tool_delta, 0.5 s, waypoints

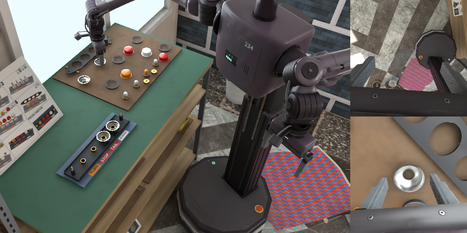R -303 1198 1466, 0 100 0, -37 0 93, 70. L 336 838 630, 0 100 0, -61 0 79, 110. Base. Camera 1247, 4 74 68, 100 -5 0

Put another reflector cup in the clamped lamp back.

R500501515500500499500 L500500500500500500500 B500500500
